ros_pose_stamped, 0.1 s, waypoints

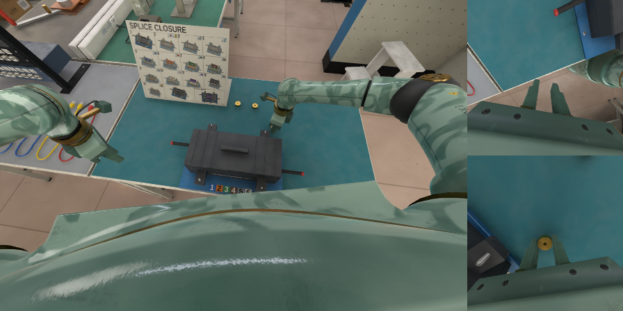R 476 -227 30, 1 0 -100, 85 -52 1, 27. L 331 329 183, 1 -1 -100, -77 -64 0, 24. Base. Camera 105 -6 615, 40 -4 -92, -10 -99 0
right_pose: {position: {x: 0.4757, y: -0.2274, z: 0.0301}, orientation: {x: 0.873, y: 0.488, z: 0.006, w: 0.001}}
right_gripper: {position: 0.0266}
left_pose: {position: {x: 0.3312, y: 0.3293, z: 0.1835}, orientation: {x: 0.906, y: -0.422, z: 0.005, w: 0.003}}
left_gripper: {position: 0.0240}
base: {forward: 0.0000, left: 0.0000, turn_left: 0.000}

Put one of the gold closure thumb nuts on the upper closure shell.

right_pose: {position: {x: 0.4750, y: -0.2272, z: 0.0627}, orientation: {x: 0.873, y: 0.487, z: 0.005, w: 0.001}}
right_gripper: {position: 0.0000}
left_pose: {position: {x: 0.3311, y: 0.3296, z: 0.1834}, orientation: {x: 0.907, y: -0.422, z: 0.005, w: 0.002}}
